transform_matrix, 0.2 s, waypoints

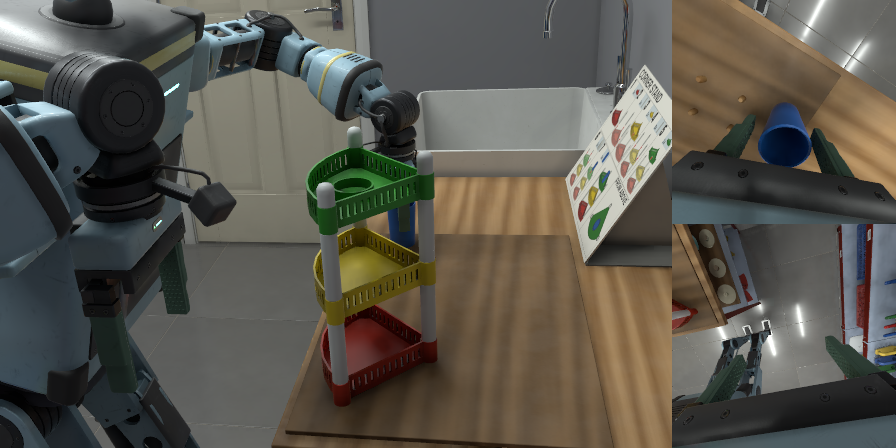R 268 -373 327, 0 0 -100, 0 -100 0, 110. L 386 469 67, 1 0 -100, -26 97 0, 77. Base. Camera 551 -901 676, -19 89 -41, 98 18 -7
right matrix: 1.000 0.000 0.001 0.268 0.000 -1.000 0.001 -0.373 0.001 -0.001 -1.000 0.327; gripper: 0.110
left matrix: -0.966 -0.258 0.011 0.386 -0.258 0.966 -0.001 0.469 -0.010 -0.004 -1.000 0.067; gripper: 0.077
base: 0.000 0.000 0.000

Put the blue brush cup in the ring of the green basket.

right matrix: 1.000 0.000 0.002 0.268 0.000 -1.000 0.001 -0.373 0.002 -0.001 -1.000 0.327
left matrix: -0.966 -0.259 0.014 0.386 -0.259 0.966 -0.008 0.469 -0.011 -0.011 -1.000 0.061
